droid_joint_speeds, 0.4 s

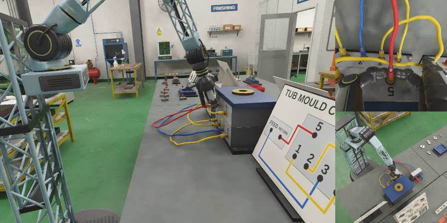R joints 18 47 17 108 -56 13 -31, 768 -54 146, 30 -2 -95, 22 97 6, 9, tips 0 -19 156, 30 92 179, 0 14 159, -30 94 177. Torso joints 701. Camera 260 -1000 457, 26 92 -30, 96 -29 -5

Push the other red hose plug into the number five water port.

[0.04, 0.02, 0.04, -0.03, 0.00, 0.02, -0.06, 1.00, 0.000, 0.000, 0.000, 0.000, 0.000, 0.000, 0.000, 0.000, 0.000, 0.000, 0.000, 0.000, 0.000]
